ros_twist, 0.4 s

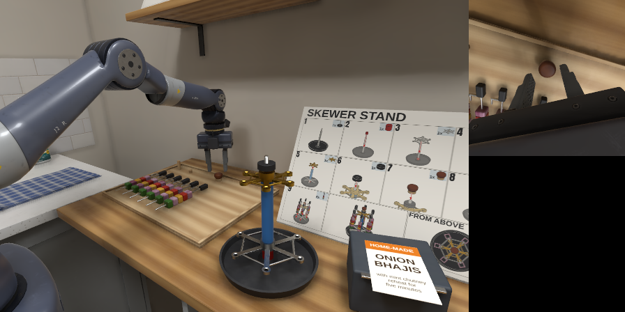R 701 93 970, 0 -1 -100, 55 -83 1, 43. Base. Camera 103 -505 1272, 72 63 -30, 64 -76 -5

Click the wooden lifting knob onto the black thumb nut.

twist: {linear: {x: 0.001, y: 0.003, z: -0.004}, angular: {x: 0.01, y: 0.00, z: -0.02}}
gripper: {position: 0.043}
cmd_vel: {linear: {x: 0.000, y: 0.000}, angular: {z: 0.000}}
